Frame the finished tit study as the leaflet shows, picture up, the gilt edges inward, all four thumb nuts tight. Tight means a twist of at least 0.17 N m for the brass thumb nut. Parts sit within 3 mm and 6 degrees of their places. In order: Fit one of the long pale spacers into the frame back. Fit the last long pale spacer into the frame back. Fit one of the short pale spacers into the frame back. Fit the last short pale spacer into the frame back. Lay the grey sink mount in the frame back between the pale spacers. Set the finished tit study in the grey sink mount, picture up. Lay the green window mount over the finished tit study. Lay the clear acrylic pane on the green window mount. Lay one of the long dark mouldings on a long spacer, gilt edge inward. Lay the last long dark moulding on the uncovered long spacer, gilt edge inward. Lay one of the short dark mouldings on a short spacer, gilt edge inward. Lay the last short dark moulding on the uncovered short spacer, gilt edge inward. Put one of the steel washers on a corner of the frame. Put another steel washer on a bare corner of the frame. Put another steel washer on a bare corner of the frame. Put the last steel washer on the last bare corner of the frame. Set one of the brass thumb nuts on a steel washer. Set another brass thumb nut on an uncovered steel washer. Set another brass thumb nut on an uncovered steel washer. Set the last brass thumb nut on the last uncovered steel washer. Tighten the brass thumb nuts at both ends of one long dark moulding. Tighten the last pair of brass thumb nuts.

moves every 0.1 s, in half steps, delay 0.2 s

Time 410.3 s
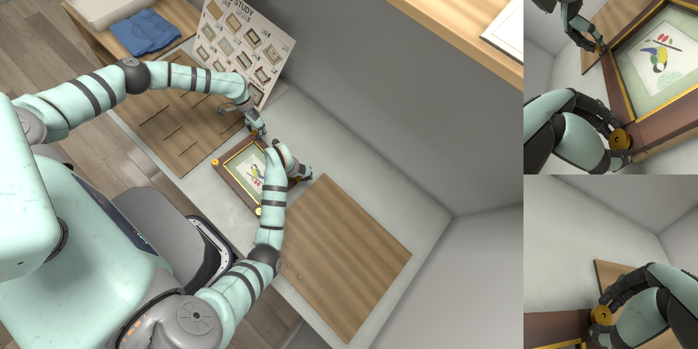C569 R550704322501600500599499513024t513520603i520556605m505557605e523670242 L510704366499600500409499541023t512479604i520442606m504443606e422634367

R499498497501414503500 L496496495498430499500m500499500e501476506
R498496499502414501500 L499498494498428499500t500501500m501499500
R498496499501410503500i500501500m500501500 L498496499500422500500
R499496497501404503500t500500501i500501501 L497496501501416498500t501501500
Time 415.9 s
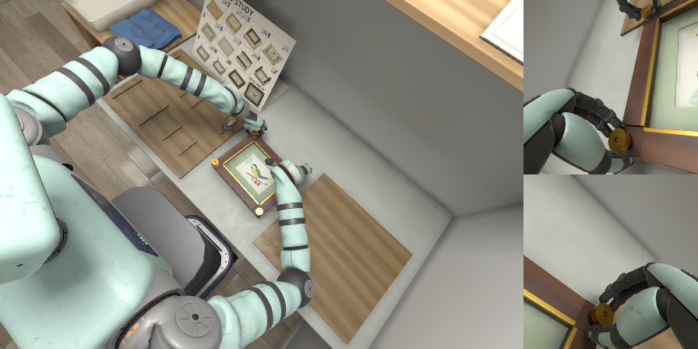C569 R550704322501600499576500565026t513520605i521559606m505558605e538660231 L510704365499600500401499488027t513480605i521441606m505441606e421629369

R499496497501404503500 L500496500503410499500
R501494498501404503500 L500496500503408499500
R503494499501404503500 L498498499502408501500
R502494501502404504500 L497498501502410501500
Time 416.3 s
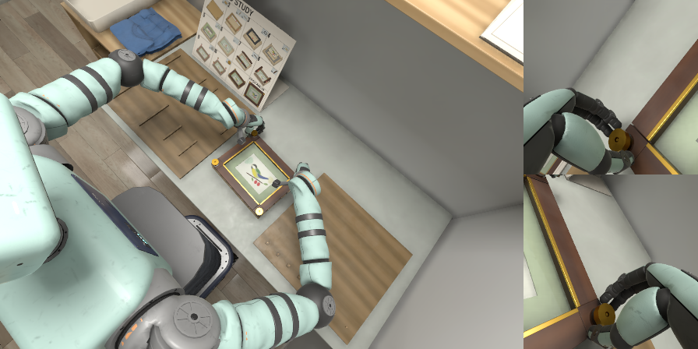C569 R550704321501600498509502600027t513520605i520559606m505559605e546649226 L511704365500600499434499425027t513480605i520441605m506441606e425636365

R500494500503404502500 L496498499502424501500e554514459
R497494501502404501500 L497498498502458501500
R496494502501416503500t500506500i500495500m500496500 L496496499502484501500t500495500i500505500m500505500
R493492503501446503500i500494500m500495500 L496496499501488503500m500506500
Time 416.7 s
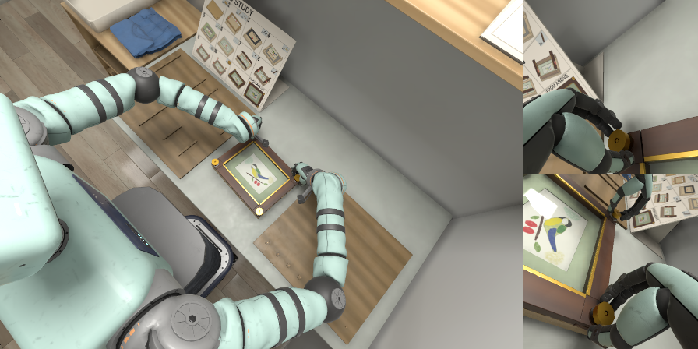C569 R551705321501600500441501581027t513520605i520559606m505559605e545646236 L511704365501600500479500402027t513480605i520441605m506441606e434639357

R494494501500474500500t500506500i500494500 L496498499499486502500t500495500i500506500m500506500
R496496499500490500500t500500499i500495499m500495500 Lt500498499i500501499m500501499
Rt500504499i500498499m500499500 Lt501492498i500503499m500503498
Rt500510497i499495498m500497498 Lt501486496i499506498m499507497
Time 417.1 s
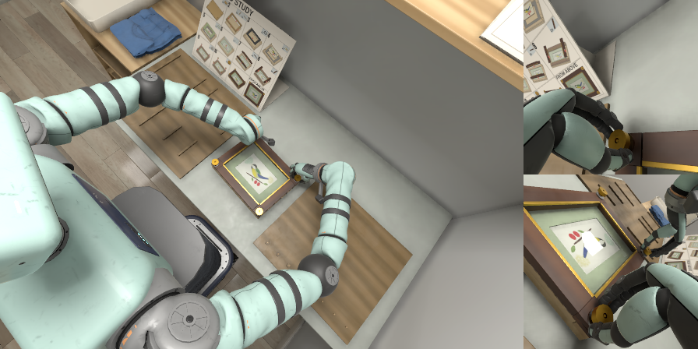C569 R550704322500600500422500563020t513523605i520554606m505555605e543646243 L511704365500600499487499401020t512478605i520446606m506445606e436640356

R498496499t501517495i499493498m500495497 Lt502484496i499508498m499508497
Rt501519494i499492497m500493497 Li499509498m499509497
Ri499491498 Lt501486496i499508498m500508497
R497496501 L494496501t500490497i499506498m500506498
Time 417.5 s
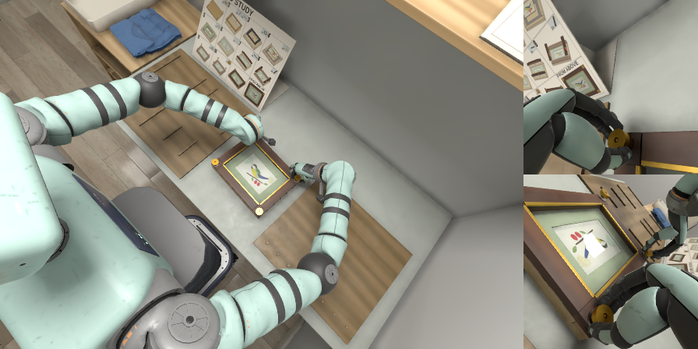C569 R550704321500600500422500562017t513524604i520553605m505555605e543646243 L511704365500600499487499401017t513475604i520446605m505445605e436640356

R499496502
Lt500489497
Lt500487496i499507498m500507497
Lt500485495i498508498m500508497
